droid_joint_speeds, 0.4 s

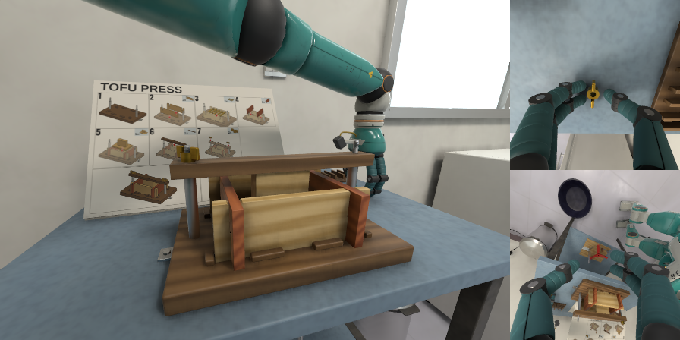R joints 109 86 -69 122 -64 80 62, 405 -188 179, -3 25 -97, -100 1 3, 44, tips 0 -31 145, 12 30 146, -12 30 146. L joints 109 38 -96 40 -71 77 79, 675 198 17, 0 -1 -100, 56 83 0, 25, tips 0 22 145, 12 -21 146, -12 -20 146. Torso joints 419. Base. Head 44 14. Camera 168 65 180, 70 67 -25, 69 -72 0

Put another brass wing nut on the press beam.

[0.00, 0.00, 0.00, 0.00, 0.00, 0.00, 0.00, 0.65, 0.000, 0.000, 0.000, 0.000, 0.000, 0.000, 0.000, 0.000, 0.000, 0.00, 0.00, 0.00, 0.01, 0.00, 0.00, 0.00, 1.00, 0.000, -0.066, -0.028, 0.000, 0.051, -0.018, 0.000, 0.048, -0.017, 0.000, 0.000, 0.000, 0.000, 0.00, 0.00]
